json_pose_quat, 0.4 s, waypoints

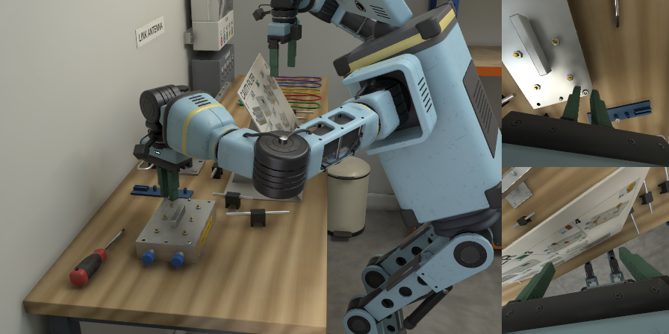R 379 52 1134, 0 0 -100, 0 -100 0, 110. L 467 494 938, 0 -1 -100, 97 -23 0, 18. Base. Camera -149 1353 1468, 40 -82 -41, -90 -43 -1
{"right": {"position": [0.379, 0.052, 1.134], "rotation": [0.000, -1.000, 0.000, 0.000], "gripper": 0.110}, "left": {"position": [0.467, 0.494, 0.938], "rotation": [0.003, 0.784, 0.621, -0.001], "gripper": 0.018}, "base": [0.000, 0.000, 0.000]}

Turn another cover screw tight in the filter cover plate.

{"left": {"position": [0.467, 0.495, 0.938], "rotation": [0.001, 0.446, 0.895, -0.002], "gripper": 0.019}}
